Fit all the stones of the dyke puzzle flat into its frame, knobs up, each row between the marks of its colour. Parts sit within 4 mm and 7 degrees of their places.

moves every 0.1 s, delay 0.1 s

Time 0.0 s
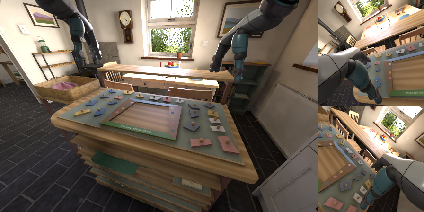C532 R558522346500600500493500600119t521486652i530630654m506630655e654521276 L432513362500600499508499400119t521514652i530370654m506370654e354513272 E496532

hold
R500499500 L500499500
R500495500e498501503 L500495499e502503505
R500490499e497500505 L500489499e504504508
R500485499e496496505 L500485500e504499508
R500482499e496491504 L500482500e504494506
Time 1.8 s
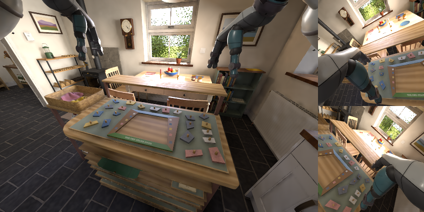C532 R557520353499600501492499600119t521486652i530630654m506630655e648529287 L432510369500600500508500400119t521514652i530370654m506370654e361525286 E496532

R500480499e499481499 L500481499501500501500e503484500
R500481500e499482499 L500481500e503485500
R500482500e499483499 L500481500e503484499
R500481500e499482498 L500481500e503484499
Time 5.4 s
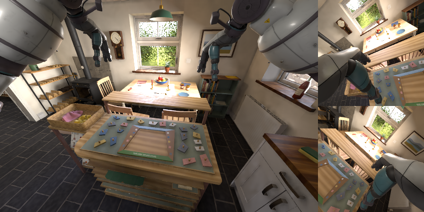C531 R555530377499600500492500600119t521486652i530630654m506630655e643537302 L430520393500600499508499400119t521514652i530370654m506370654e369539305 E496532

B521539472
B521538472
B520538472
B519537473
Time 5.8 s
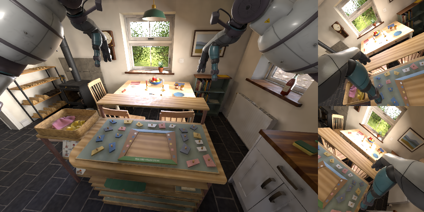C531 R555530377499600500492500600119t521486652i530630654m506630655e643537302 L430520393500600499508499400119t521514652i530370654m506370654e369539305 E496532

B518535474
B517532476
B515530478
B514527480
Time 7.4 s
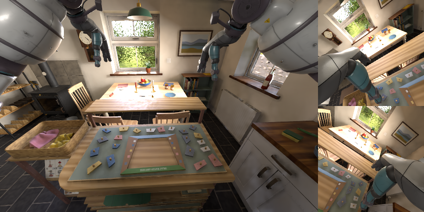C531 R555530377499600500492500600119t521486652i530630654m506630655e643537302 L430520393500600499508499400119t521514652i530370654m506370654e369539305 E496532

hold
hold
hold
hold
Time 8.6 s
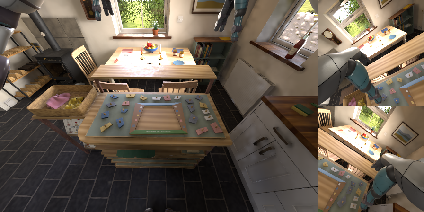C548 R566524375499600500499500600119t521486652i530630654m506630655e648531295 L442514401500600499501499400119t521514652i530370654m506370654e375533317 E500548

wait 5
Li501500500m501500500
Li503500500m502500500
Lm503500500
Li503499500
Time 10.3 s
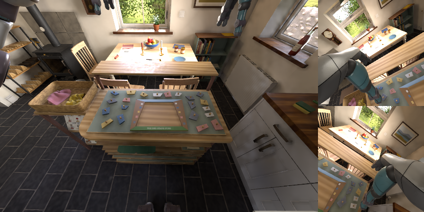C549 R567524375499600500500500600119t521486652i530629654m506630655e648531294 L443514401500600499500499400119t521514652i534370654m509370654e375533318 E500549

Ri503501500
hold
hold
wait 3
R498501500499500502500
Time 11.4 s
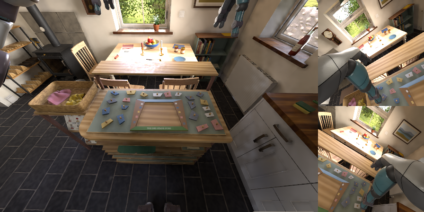C549 R564525375493600498501502600119t521486652i534630654m509630655e648532294 L443514401500600499500499400119t521514652i534370654m509370654e375533318 E500549

R482507497495501513500e502505498
R480506496494502516500e502505498
R477507495492503518500e502508498
R475506493490504521500e502509498
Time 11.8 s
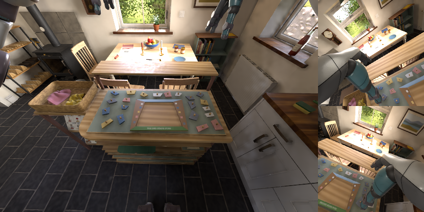C549 R555527373473596490502511599119t521486652i534630654m509630655e649534294 L443514401500600499500499400119t521514652i534370654m509370654e375532318 E500549

R473503492488505523500e502510498
R472502492486506525500e502512498
R471498491483506526500e502512497
R471494491481507528500e502513497
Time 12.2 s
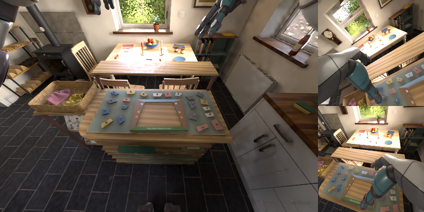C549 R542528369443579477502529596119t521486652i534630654m509630655e649538293 L443514401500600499500499400119t521514652i534370654m509370654e375533318 E500549

R473491491478509529500e502514496
R475488492475510530500e503516496
R478481495472510531500e503515495
R483479498468511532500e502516495
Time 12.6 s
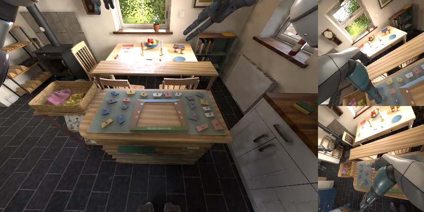C549 R529521365414539466495559581119t521486652i534630654m509630655e650543292 L443514401500600500500500400119t521514652i534370654m509370654e375532318 E500549

R488475501465511532500e503517494
R493473505462511532500e503517494
R498474511459510532500e503518494
R504473517457509532500e503516493
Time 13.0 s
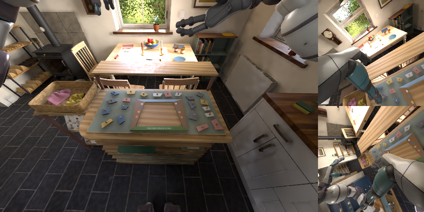C549 R524508366405482476472585544119t521486652i534630654m509630655e651550290 L443514401500600499500499400119t521514652i534370654m509370654e375533318 E500549

R509477522455508532500e502516493
R513482528453508532500e502516493
R515489534451507532500e502514494
R516498539449506531500e501513495
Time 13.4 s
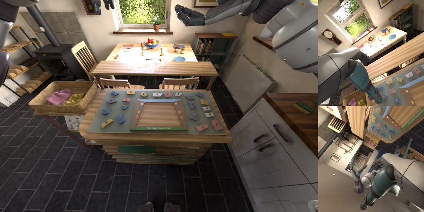C549 R529497378423438515436577493119t521486652i534630654m509630655e652556288 L443514401500600499500499400119t521514652i534370654m509370654e375533318 E500549

R515510544447506531500e500511496
R513522546447506531500e500509498
R510537547447506529500e500508499
R508549545448507527500e499507500
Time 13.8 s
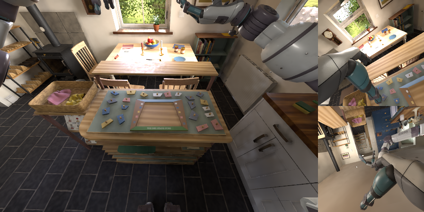C549 R536502399454443569411522459119t521486652i534630654m509630655e652560287 L443514401500600499500499400119t521514652i534370654m509370654e375532318 E500549

R506556539449508525500e499503500
R505568533450508523500
R504577526451509521500
R505580519452510520500
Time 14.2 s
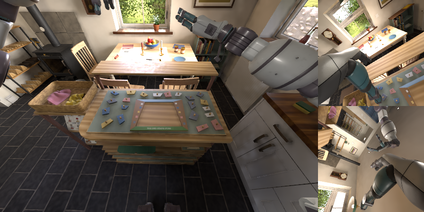C549 R539529416475494597411463474119t521486652i534630654m509630655e651562287 L443514401500600499500499400119t521514652i534370654m509370654e375532318 E500549

R506581510453512518500
R508581502456513516500
R511576496459514514500
R514571491462515512500e501500498
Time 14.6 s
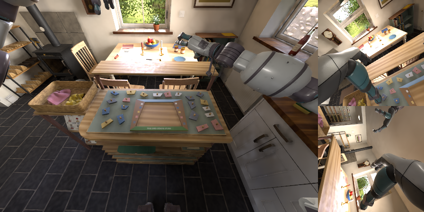C549 R542565419484551585424439522119t521486652i534630654m509630655e651563287 L443514401500600499500499400119t521514652i534370654m509370654e375532318 E500549

R517562488466516510500e502497497
R519554485470516507500e502498497
R521548484473516506500e502499497
R522542484476516504500e502499497
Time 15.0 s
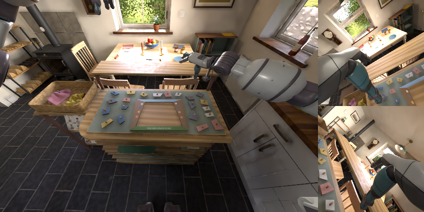C549 R550592413491583555441451564119t521486652i534630654m509630655e652564286 L443514401500600500500500400119t521514652i534370654m509370654e375532318 E500549

R523535484479516503500e502498497
R523529484481515502500
R522525485483514501500
R520520486486513501500
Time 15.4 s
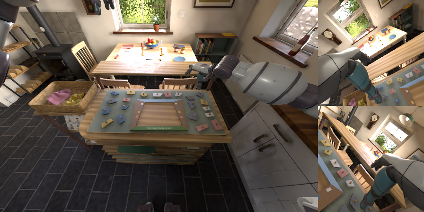C549 R559607406495596529461472587119t521486652i534630654m509630655e653563284 L443514401500600499500499400119t521514652i534370654m509370654e375533318 E500549

R518517487488511500500
R516515488490510500500
R513511490491509500500
R510509491493507500500
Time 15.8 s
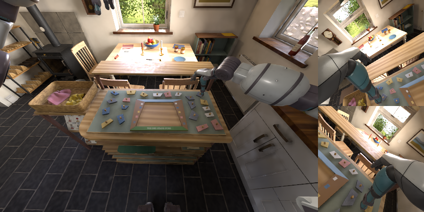C549 R567615400498599513476487596119t521486652i534630654m509630655e654564282 L443514401500600499500499400119t521514652i534370654m509370654e375533318 E500549

R508507493495505499500
R506505495496504499500
R504502497
hold
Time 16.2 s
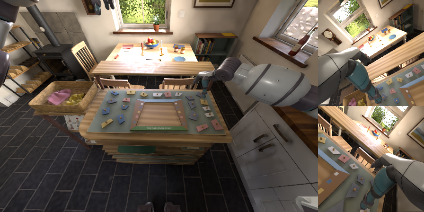C549 R570617397499600506483494598119t521486652i534630654m509630655e654563282 L443514401500600499500499400119t521514652i534370654m509370654e375533318 E500549

R500501500
hold
hold
hold
Le494491495
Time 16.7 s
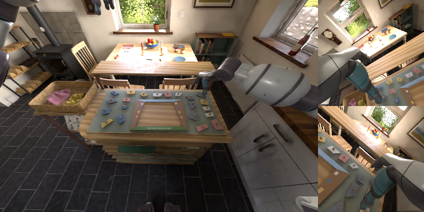C549 R570617397499600506483494598119t521486652i534630654m509630655e654563282 L443514401500600499500499400119t521514652i534370654m509370654e375533318 E500549

Le488481489
L499500499e485475485
Le486475485
Le488476485
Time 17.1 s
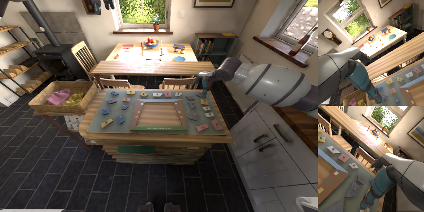C549 R570617397499600506482494598119t521486652i534630654m509630655e654563281 L443514401499600499500499400119t521514652i534370654m509370654e372526314 E500549

R500500500 L500501500e490477486
L500499500500500499500e491475485
L500502500e492476486
Le493476486
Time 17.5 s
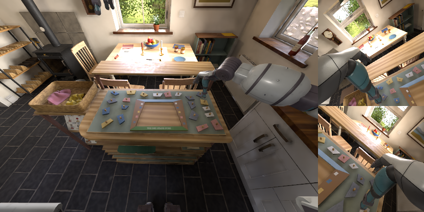C549 R570617397499600506482494598119t521486652i534630654m509630655e654563282 L443514401499600499500499400119t521514652i534370654m509370654e367516308 E500549

Le494476486
Le495476486
L500500500e497481489
Le498491494
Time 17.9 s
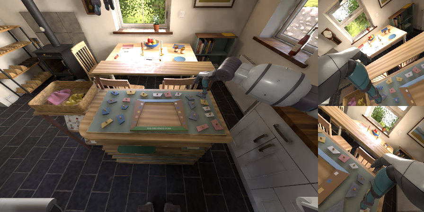C549 R570617396499600506482494598119t521486652i534630654m509630655e654563281 L443514401499600499500499400119t521514652i534370654m509370654e365505302 E500549

hold
hold
hold
hold
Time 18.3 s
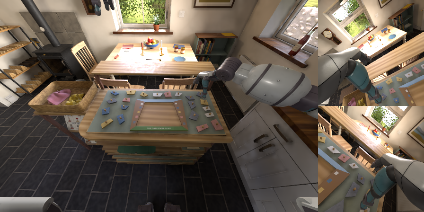C549 R570617396499600506482494598119t521486652i534630654m509630655e654563281 L443514401500600500500500400119t521514652i534370654m509370654e364503301 E500549

R500501500t500502501i500497501m500497500 L499505499500501500500t500498501i500503501m500503500
R500502501t500506501i500494501m500494500 L497511500t500494501i500506501m500506500
R500505503t500509501i500491501m500491500 L492522501500503500500t500491501i500509501m500509500
R500506504500499500500t500511501i500490500m500490500 L489531501500504499500t500489501i500510500m500510500
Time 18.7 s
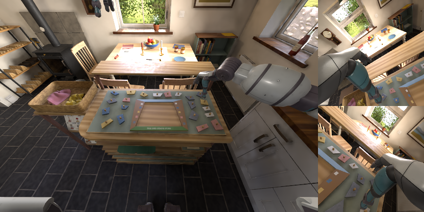C549 R570617397499600506482494598119t521488652i534627655m509627654e654564282 L442516401499600500500500400119t522512652i534373655m509373654e363504300 E500549

R499508505t500511501i500490500m500489500 L486540501500505499500t500489501i500510500m500511500e482522488
R499508506500499500500i500490500m500489500 L485545501501506499500i500510500m500511500e481523486
R500509506500499500500i500490500m500489500 L484546501501507499500i500511500m500511500e482524486
R500511505500499500500t500501498i500489500m500489500 L485549501500507499500t500499498i500511500m500511500e483525487
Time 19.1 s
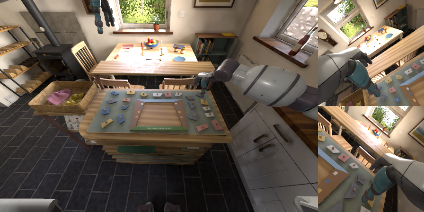C549 R570620399499600506481494598091t522502655i534614655m509614654e653565283 L437531402500600501492501400091t522498655i534386655m509386654e357513296 E500549

R500509506500499500500t500505499i500489500m500489500 L485547501501506499500t500495499i500511500m500511500
R501509506500498500500t500508500i500489500m500489500 L485547501501506500500t500492500i500511500m500511500
R501509506t500510500i500489500m500489500e498500503 L485546501501506500500t500490500i500511500m500511500
R500509505t500511500i500489500m500489500 L485546501501507499500t500489500i500511500m500512500
